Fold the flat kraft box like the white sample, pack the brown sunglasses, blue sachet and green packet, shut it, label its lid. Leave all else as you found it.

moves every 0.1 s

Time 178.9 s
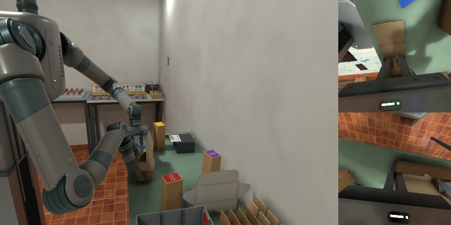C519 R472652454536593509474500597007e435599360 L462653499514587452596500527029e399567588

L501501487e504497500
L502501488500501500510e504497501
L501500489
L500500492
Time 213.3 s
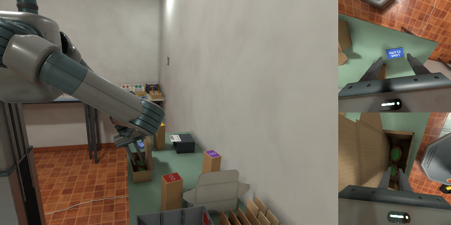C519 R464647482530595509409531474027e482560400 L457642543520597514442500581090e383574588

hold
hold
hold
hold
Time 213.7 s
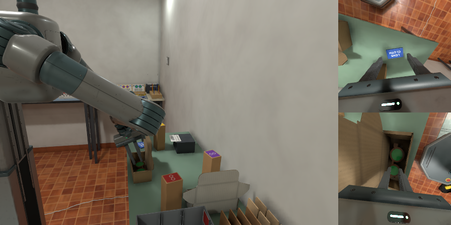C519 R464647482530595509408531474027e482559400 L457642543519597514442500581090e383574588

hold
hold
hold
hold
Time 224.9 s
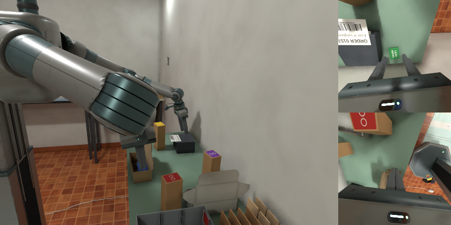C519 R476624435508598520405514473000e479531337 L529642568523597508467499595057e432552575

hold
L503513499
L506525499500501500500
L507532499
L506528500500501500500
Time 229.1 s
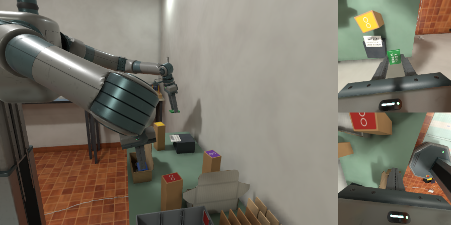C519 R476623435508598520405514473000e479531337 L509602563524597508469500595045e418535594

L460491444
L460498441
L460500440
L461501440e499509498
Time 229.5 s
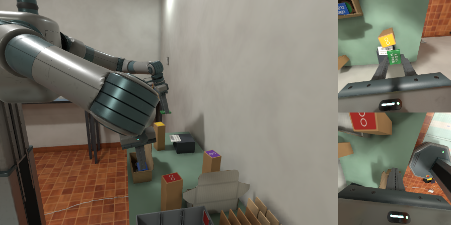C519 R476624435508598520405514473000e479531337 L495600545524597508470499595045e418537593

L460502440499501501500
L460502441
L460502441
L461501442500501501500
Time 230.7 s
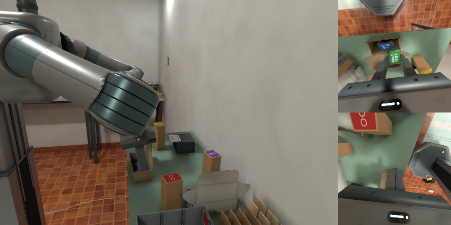C519 R476624435508598520405514473000e479531337 L460608487524597508472499596045e446548561

L511554465e493528488
L514554475e488525495
L514549483499501500500e486520502
L511539491
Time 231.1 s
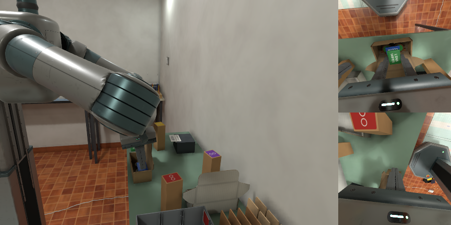C519 R476623435508598520405514473000e479531337 L464626477523597508472499596045e446558551

L507528496
L504516499
hold
hold
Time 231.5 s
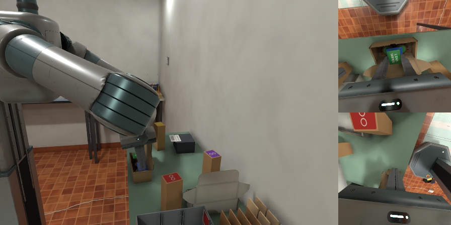C519 R476624435508598520405514473000e479531337 L466633476523597507472500596045e444561551

hold
L501514499
L503527499
L505535500
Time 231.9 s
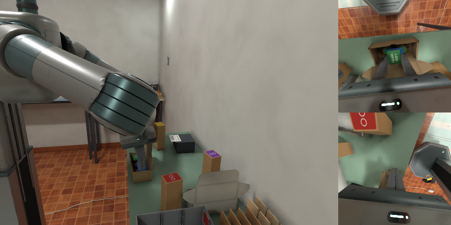C519 R476624435508598520405514473000e479531337 L467637476523597507472500596045e443563551

L506532500e488507511
L505525500
L504519500500500499514
L501512500
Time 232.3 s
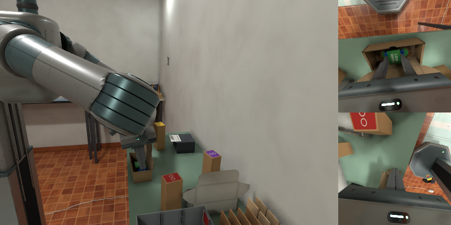C519 R476624435508598520405514473000e479531337 L469647476523597507472500596053e441566550

hold
hold
hold
hold
L500500498e490503512
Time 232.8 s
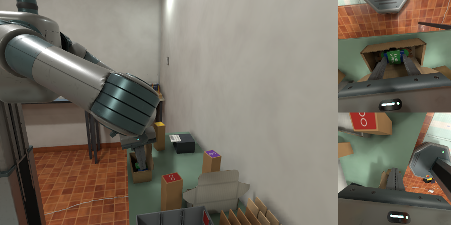C519 R476624435508598520405514473000e479531337 L469648477524597507472500596059e440567550

Le479516512
Le468528511
Le462534509
Le460535506
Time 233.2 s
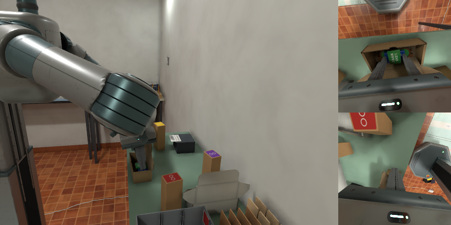C519 R476624435508598520405514473000e479531337 L469648476523597507472500596059e433575550

Le460534502
Le460533499
Le460531496
Le460530493
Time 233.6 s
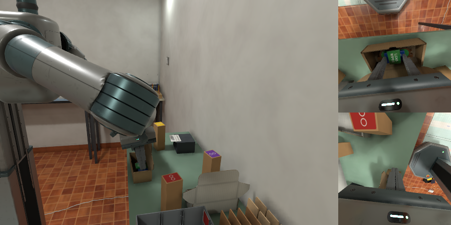C519 R476624435508598520405514473000e479531337 L469648477523597507472500596059e421588546

Le461529490
Le461527488
Le462526485
Le463524482
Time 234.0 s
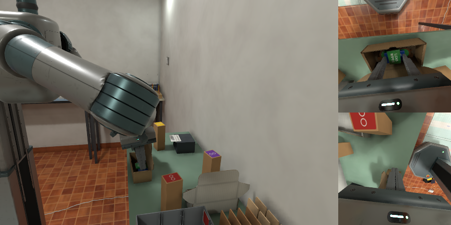C519 R476624435508598520405514473000e479531337 L469648477523597506472500596059e409598538

Le464522479
Le466519478
Le475513486
hold
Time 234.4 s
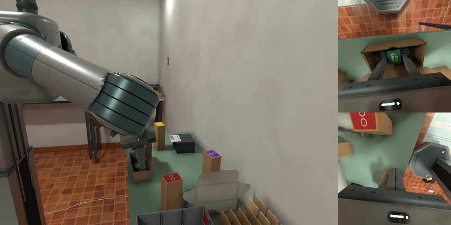C519 R476623435508598520405514473000e479531337 L469648476523597506472500596059e398605528

hold
hold
R509489511 L495485498
R519478523499500499500 L490468497500501500500
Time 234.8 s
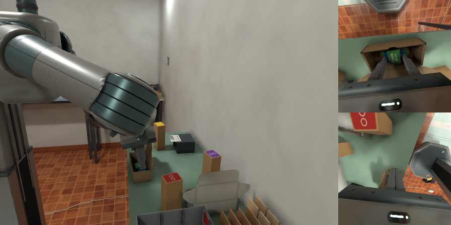C519 R476623435508598520405514473000e480531338 L469647477523597507472500596059e398606527

R528480536498500499500 L483458500498508497500
R530493540 L477462506497516493500
R526507535498500500500e522500559 L471476515494526488500
R520512527 L468489520492533485500
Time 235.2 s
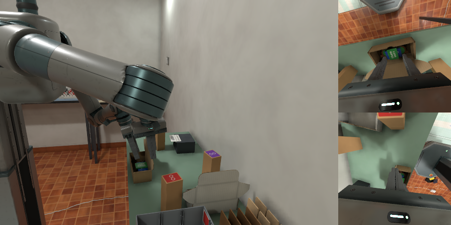C519 R487619448509598518405513473000e487528351 L463634479531595499488505599059e394605536

R511510514499500499500 L466498523491537483500
R505506505 L468500523491539482510
L472500523491539482500
L476499524490539482513
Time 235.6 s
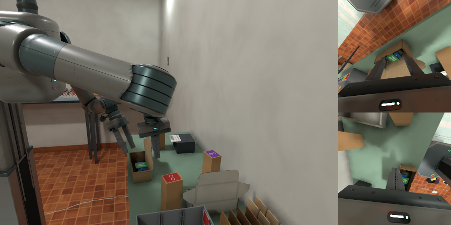C519 R489621452509598517405514473000e489528356 L452633488543586472535513593069e373594568

L480498525490539483500
L484497526490538483510
L490497524491531486500
L495498519493523489500
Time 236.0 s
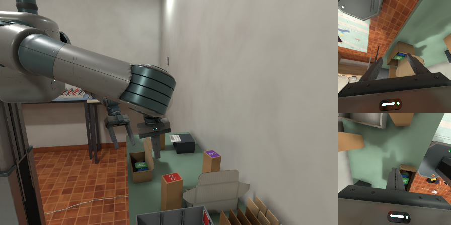C519 R490621452509598517405514473000e489528356 L446632496539573443574512566090e365569594

R499501498 L496499513494518491500
L496500509495517492500
L497501510496516493511
L505504513497514493500
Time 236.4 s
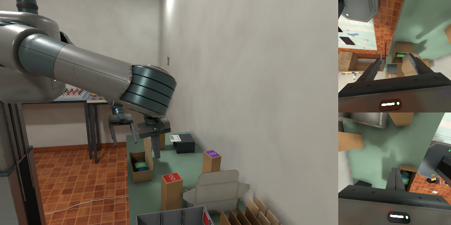C519 R490621452509598517405514473000e489528356 L445632502533565431587508548101e369556602

L512508514497513494500e509491504
L517509513497513494500e503507497
L518509512497513494500e499519491
L519509510498510495500e500522489
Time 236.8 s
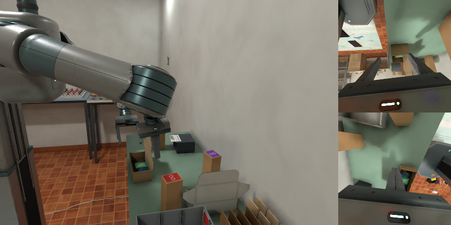C519 R490621452509598517405514473000e489529356 L451635508526560424594503534101e373556602

L521511508498507496500e505521488
L516508504499504498500e505515490
L509505501e502509494
Le498504498
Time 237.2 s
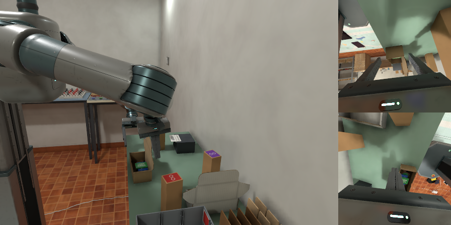C519 R490621452509598517405514473000e489528356 L457638511523557421596500528101e375561598

hold
hold
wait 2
L499501497
L499502497
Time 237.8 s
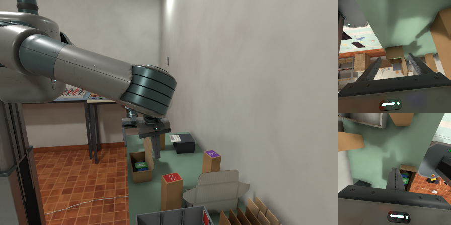C519 R490621452509598517405514473000e489529356 L457638511523557421596500528101e375561599

hold
hold
hold
L502507489
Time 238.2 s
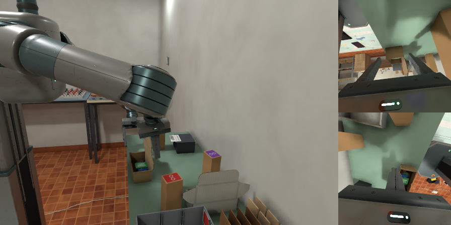C519 R490621452509598517405514473000e489529356 L457638511523557421596500528101e375561598

L505514480
L508519472501501500500
L509521471
L508521470
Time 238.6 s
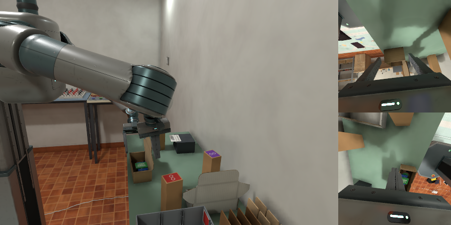C519 R490621452509598517405514473000e489529356 L460645502522557421596500527101e379567594

L507520471
L506517476
L504513481e506511489
L501508488e503506494
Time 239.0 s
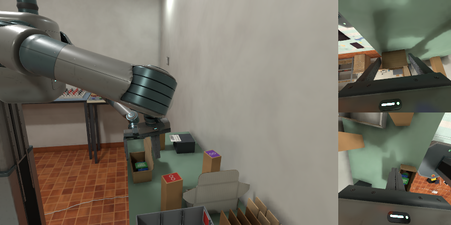C519 R490621452509598517405514473000e489528356 L462650495522557421596500527101e384573589

L500503493e500502498
hold
L499500498500500500496
hold
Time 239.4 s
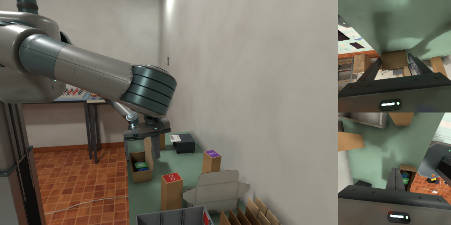C519 R490621452509598517405514473000e489528356 L462651494522557421596500527097e385573588

L499500498500500500496
hold
L500500498501500500496
hold
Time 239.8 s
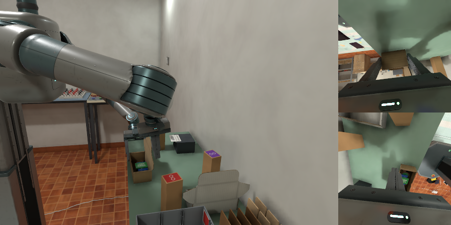C519 R490621452509598517405514473000e489528356 L462651494522557421596500527090e384573588

L499500498501500500496
hold
L499501498500500500496
hold
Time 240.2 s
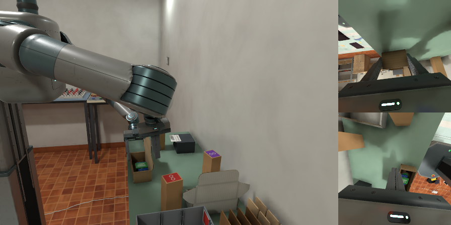C519 R490621452509598517405514473000e489528356 L462651494522557421596500527084e384573588

hold
L499501498
L499501498501500501496
hold
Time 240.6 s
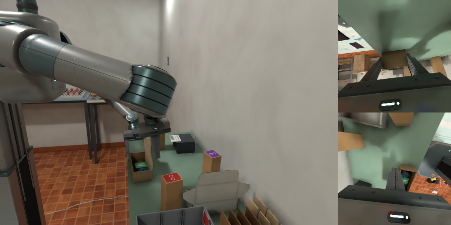C519 R490621452509598517405514473000e489528356 L462651494522557421596500527084e384573588

hold
hold
R498512498
R497523497
R497532497
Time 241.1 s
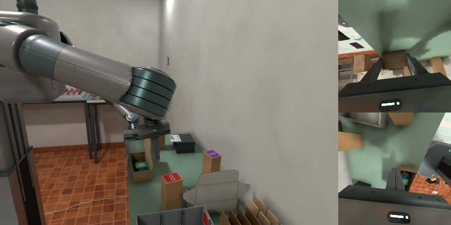C519 R489624452509598517405514473000e488531356 L462651494522557421596500527084e385573588

R496532497
R491523494
R485512491
R482503490
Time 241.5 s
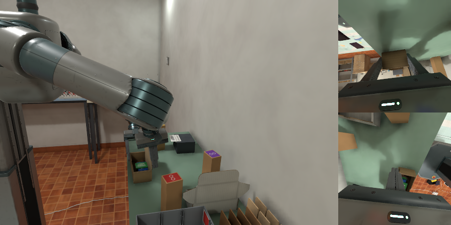C519 R487633451509598517405514473000e487536356 L462651494522557421596500527084e385573588

R480501492
R479501496
R478501501e505506523
R478501507e507506530
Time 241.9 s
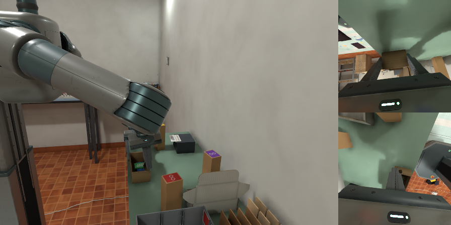C519 R480633450510598517405514473000e486538355 L461651494521557421597500525084e385573588

R479501512
R482501514
R486501515
R491501516
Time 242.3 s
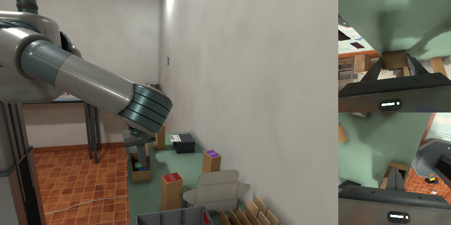C519 R474633454510598517405514473000e487540360 L462651494522557421596500527084e385573588

R494501518
R499501519
R503500520
R508500518
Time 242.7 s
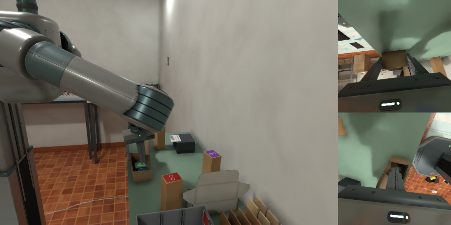C519 R473633461509598517405514473000e488542367 L462651494522558421596500527084e385573588

R511501515
R511501511
R509501507
R505501504
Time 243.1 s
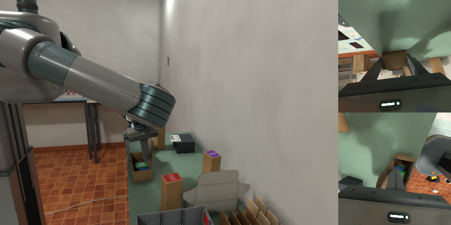C519 R477633466509598516405513473000e489541371 L462651495523557421596500528084e385573588

R500500502
R482494502500500499500
R463486503498501499500e504501537
R457474508496501498500e506496550
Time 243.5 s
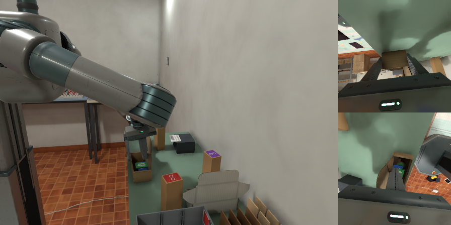C519 R472631467510598516405514473000e489542374 L462651494522558421596500527084e385573588

R463466516495501498500e508488561
R476467531e506486570
R484476545497500499500
R490488554
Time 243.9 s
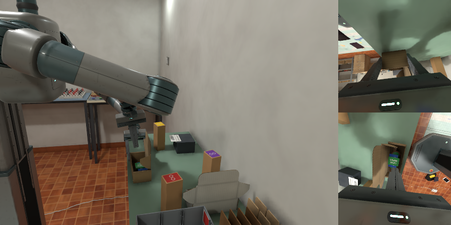C519 R462620477512599511405514473000e492538391 L462651494522558421596500527084e385573588

R492494559
R494499559
R498501557
R511505546
